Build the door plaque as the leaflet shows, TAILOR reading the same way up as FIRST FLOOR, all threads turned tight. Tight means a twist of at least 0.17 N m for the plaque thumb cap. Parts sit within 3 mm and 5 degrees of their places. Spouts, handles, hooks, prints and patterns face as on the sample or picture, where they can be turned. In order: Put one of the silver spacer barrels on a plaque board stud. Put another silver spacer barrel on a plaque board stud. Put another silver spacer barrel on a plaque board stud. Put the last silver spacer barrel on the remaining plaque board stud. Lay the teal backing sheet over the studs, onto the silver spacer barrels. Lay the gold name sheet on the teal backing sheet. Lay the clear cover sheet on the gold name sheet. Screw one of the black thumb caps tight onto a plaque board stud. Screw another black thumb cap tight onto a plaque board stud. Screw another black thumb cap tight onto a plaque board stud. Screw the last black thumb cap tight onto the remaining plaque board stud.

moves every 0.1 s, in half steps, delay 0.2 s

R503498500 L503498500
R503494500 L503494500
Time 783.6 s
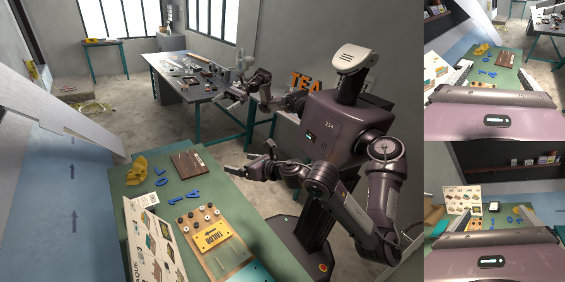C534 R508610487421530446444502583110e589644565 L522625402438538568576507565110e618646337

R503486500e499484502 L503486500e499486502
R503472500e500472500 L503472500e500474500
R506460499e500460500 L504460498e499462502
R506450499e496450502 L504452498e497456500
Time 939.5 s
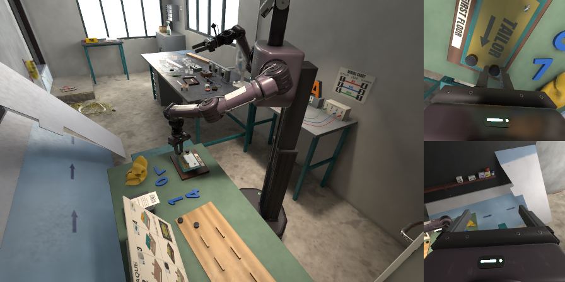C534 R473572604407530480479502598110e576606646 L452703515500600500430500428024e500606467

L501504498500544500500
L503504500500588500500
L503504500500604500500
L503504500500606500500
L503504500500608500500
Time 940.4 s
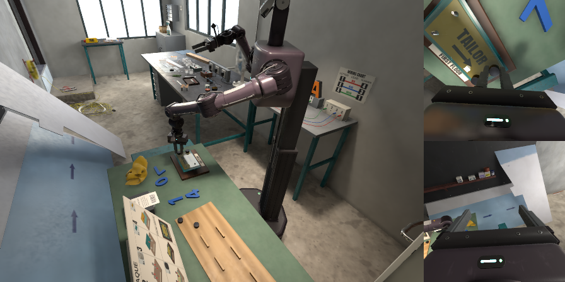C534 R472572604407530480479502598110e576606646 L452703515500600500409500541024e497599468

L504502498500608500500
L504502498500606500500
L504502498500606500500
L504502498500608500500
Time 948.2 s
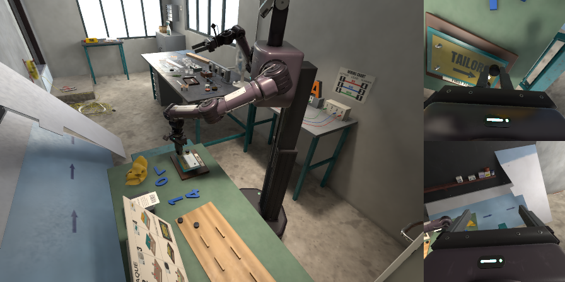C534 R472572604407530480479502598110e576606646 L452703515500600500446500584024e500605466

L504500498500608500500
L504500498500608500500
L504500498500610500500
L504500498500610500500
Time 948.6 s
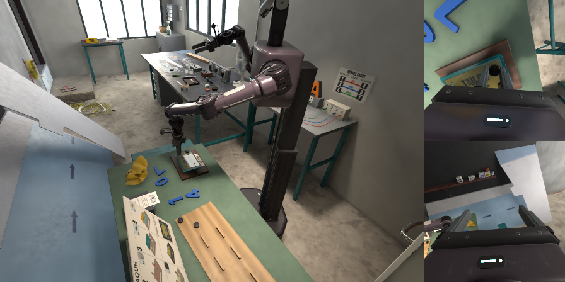C534 R472572604407530480479502598110e576606646 L452703515500600500525500597024e497600467

L504500498500610500500
L504500498500610500500
L504500498500608500500
L504500498500600500510
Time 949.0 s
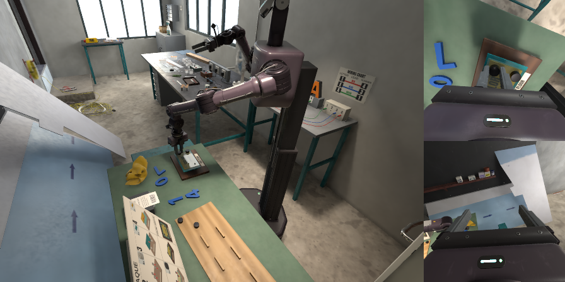C534 R472572604407530480479502598110e576606646 L452703515500600500589500546024e496595469

L504500498500564500500
hold
hold
L504500498500500500500
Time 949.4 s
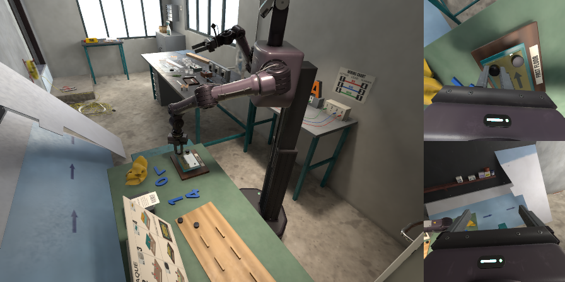C534 R472572604407530480479502598110e576606646 L452703515500600500599500489024e495591470

hold
hold
hold
L501496498500492500500
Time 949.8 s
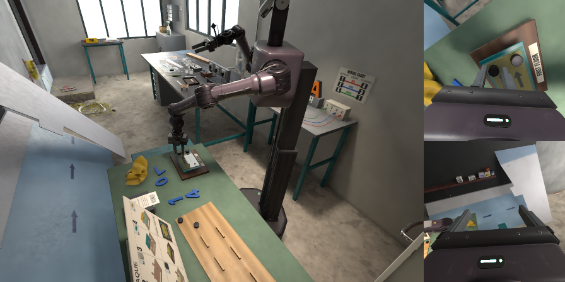C534 R472572604407530480479502598110e576606646 L452704515500600500599500489034e495592471

L501496498500454500500
L501498498500412500500
L504500495500394500500
L503498497500392500500
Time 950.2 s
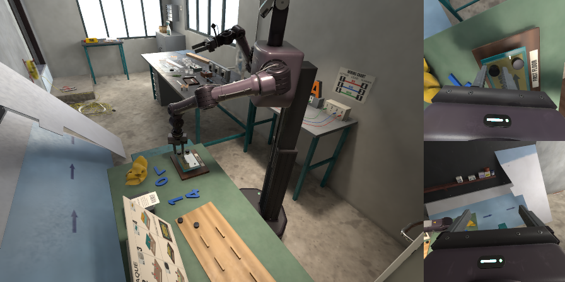C534 R472572604407530480479502598110e576606646 L452703515500600500597500523034e495594470

L503498497500392500500
L503500497499392502500
L504500498499392502500
L503498500500392500500
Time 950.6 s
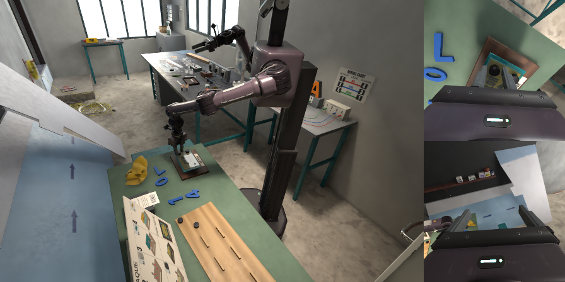C534 R472572604407530480479502598110e576606646 L452704515500600500550500587034e497599468

L501498498502392501500
L503498497500392500500
L503498497500392500500
L503498500500392500500
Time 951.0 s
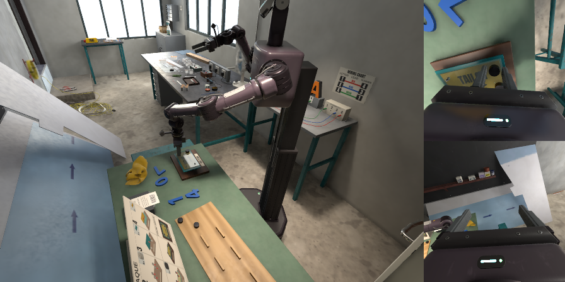C534 R472572604407530480479502598110e576606646 L452704515500600500470500595034e499604467

L503500500499392502500
L503498500499392502500
L504498498500394500500
L503498497500392500500
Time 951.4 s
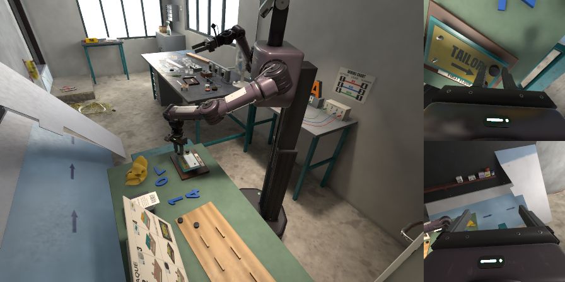C534 R472572604407530480479502598110e576606646 L452703515500600500410500543034e502609467

L503498497500392500500
L504498498500392500500
L504500498500392500500
L503498500502392501500
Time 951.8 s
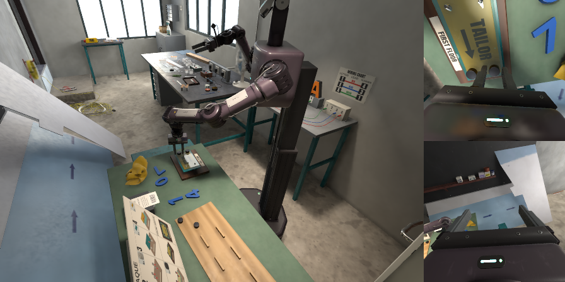C534 R472572604407530480479502598110e576606646 L452703515501600500407500464034e504613467

L501498498502392501500
L503498497500392500500
L504498498500392500500e508510512
L501498498500392500500
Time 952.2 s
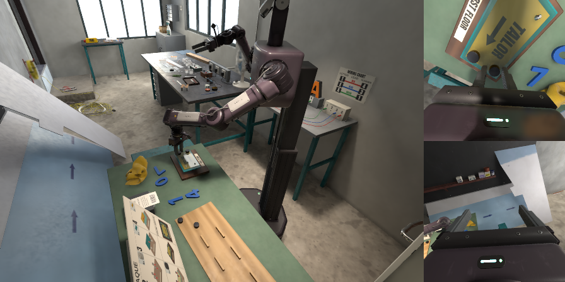C534 R472572604407530480479502598110e576606646 L452703515500600500463500407034e508618467

L501498498500392500500
L504500498500392500500
L503498500499392502500
L501498498499400502500
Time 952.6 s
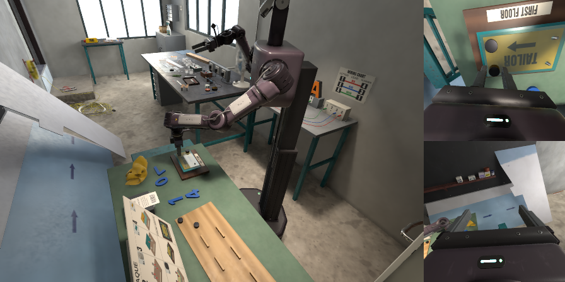C534 R472572604407530480479502598110e576606646 L452704515500600500543500410034e511621469

L503498497500438500500
hold
hold
L501500498502500501480
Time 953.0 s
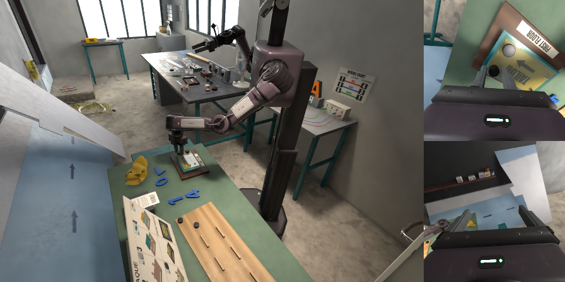C534 R472572604407530480479502598110e576606646 L452703515501600500580499440034e514624470

hold
L504498498500500500500
hold
hold
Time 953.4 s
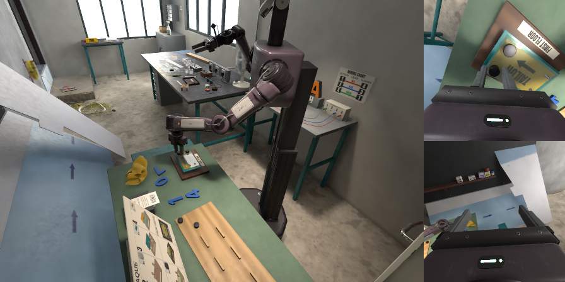C534 R472572604407530480479502598110e576606646 L452704515500600500580500440030e514624470

hold
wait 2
L501498498500546500500
L501498498500592500500
L501498498500608500500
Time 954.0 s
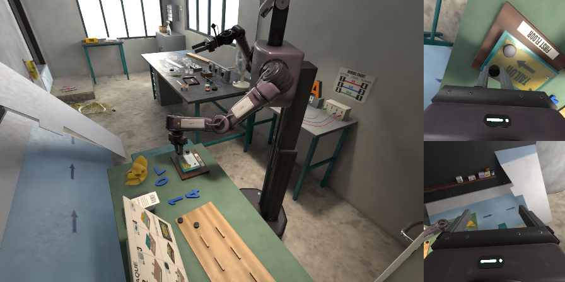C534 R472572604407530480479502598110e576606646 L452704515500600500577500437024e513624469

L501498498500610500500
L501498498500610500500
L501498498500608500500
L501498498500608500500
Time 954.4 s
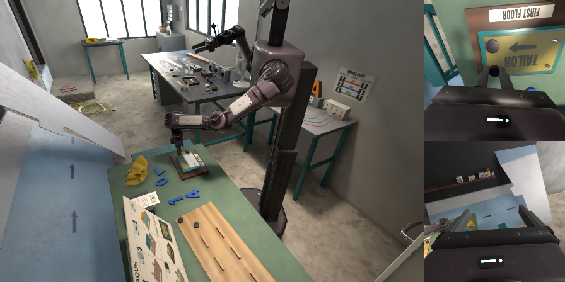C534 R472572604407530480479502598110e576606646 L452704515500600500507500400024e509619468

L501498498500610500500
L501498498500610500500
L503498500500608500500
L503498500500608500500
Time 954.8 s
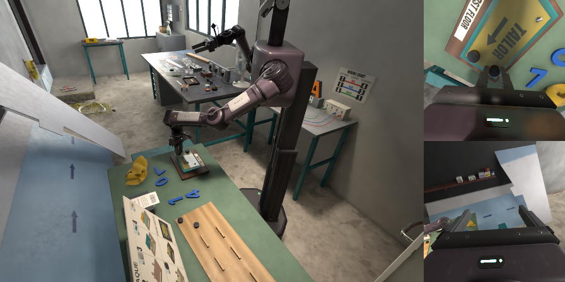C534 R472572604407530480479502598110e576606646 L452704515500600500431500427024e506615467

L503498500500610500500
L503498500500610500500
L503498500501610498500
L503498500501610498500
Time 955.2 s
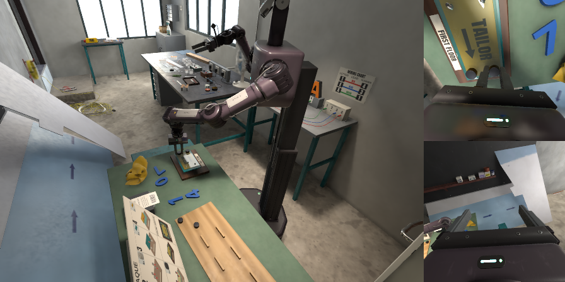C534 R472572604407530480479502598110e576606646 L452704515500600499400500502024e503611467

L503498500500610500500
L503498500500608500500
L503498500500608500500
L504498501501610498500
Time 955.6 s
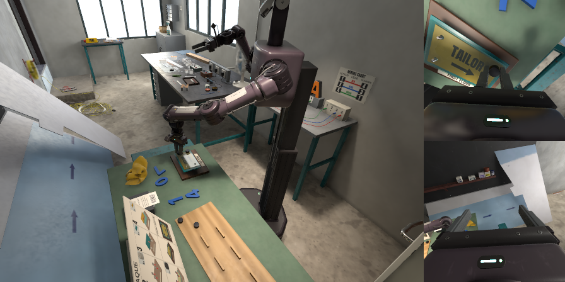C534 R472572604407530480479502598110e576606646 L452704515500600499434500575024e501607467

L504498498501610498500
L504498498500610500500
L504498498500608500500
L504498498500608500500e487472513
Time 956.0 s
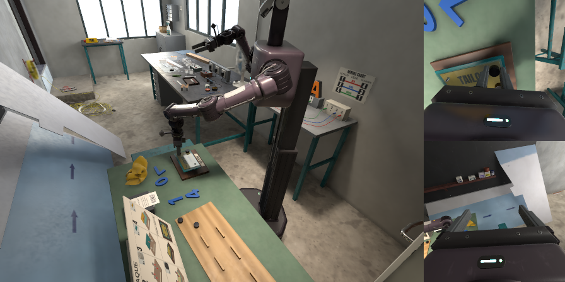C534 R472572604407530480479502598110e576606646 L452704515500600500510500599024e499602468

L504498498500610500500
L504498498500610500500
L504498498500608500500
L504498498500608500500
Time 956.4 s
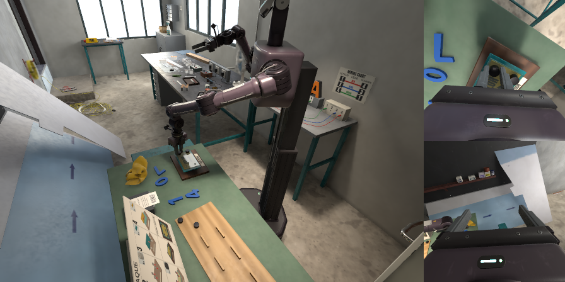C534 R472572604407530480479502598110e576606646 L452704515500600500580500559024e496596469

L504498498500602500510
L504498498500564500509
hold
hold
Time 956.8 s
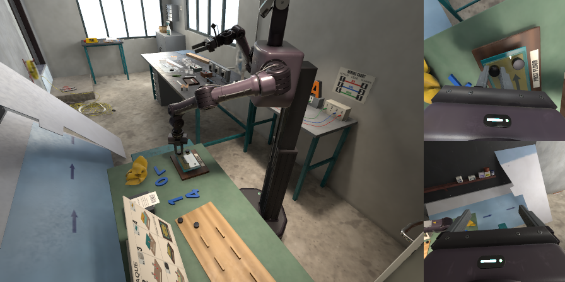C534 R472572604407530480479502598110e576606646 L452704515500600500599500487024e495592470

L501498496
L501498496500500500500
L501498496500492500500
L501498498500454500500
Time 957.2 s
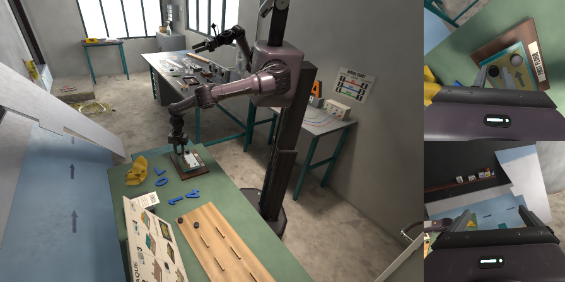C534 R472572604407530480479502598110e576606646 L452704515500600500599500484033e495592471

L501498498500414500500
L503500497500396500500
L503498497500392500500
L504498498500392500500
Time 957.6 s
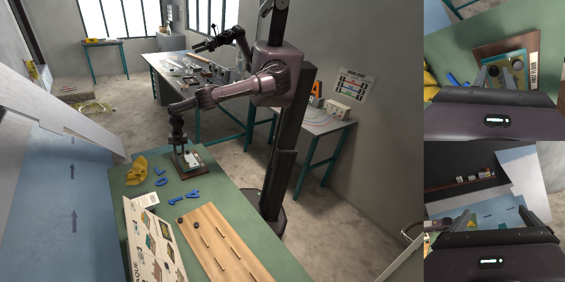C534 R472572604407530480479502598110e576606646 L452704515500600500596500527033e496595469

L503498497500392500500
L503498497500392500500
L501498498499392502500
L503498500499392502500
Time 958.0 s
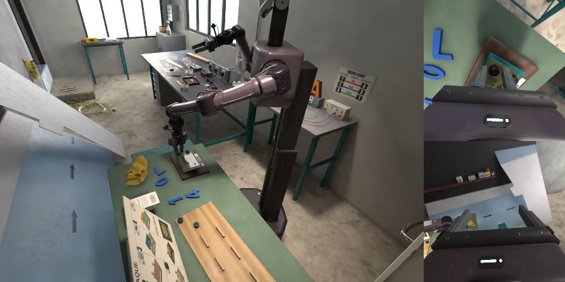C534 R472572604407530480479502598110e576606646 L452704515501600500545500589033e498601468

L504498498500392500500
L503498497502392501500
L503500497500392500500
L504500498500392500500
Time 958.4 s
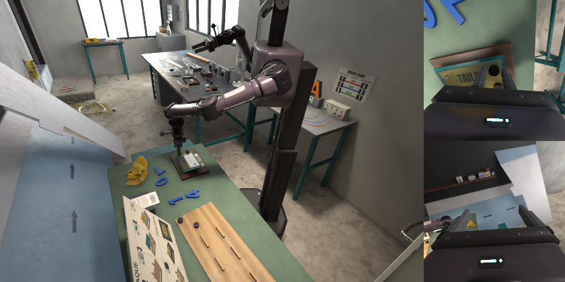C534 R472572604407530480479502598110e576606646 L452704515500600500465500594033e500606466

L503498500500392500500
L501498498500392500500
L503498500500392500500
L504498498499392502500
